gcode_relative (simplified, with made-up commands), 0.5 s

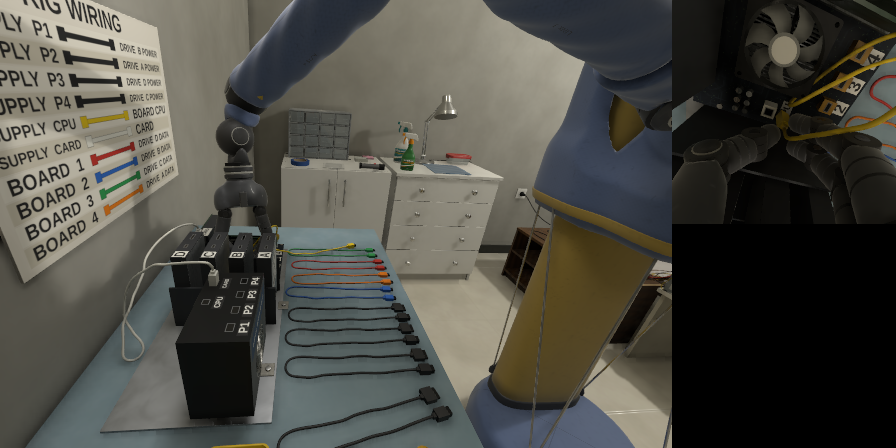R 20 -1039 869, 22 9 -97, -33 94 1, 7, tips 0 -16 177, 15 14 178, -15 14 178. Base. Camera 622 -898 1231, -91 9 -41, 6 100 7

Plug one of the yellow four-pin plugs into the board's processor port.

G91 G1 X1.7 Y2.0 Z-0.2 A-0.8 B0.8 C5.1 S7.6
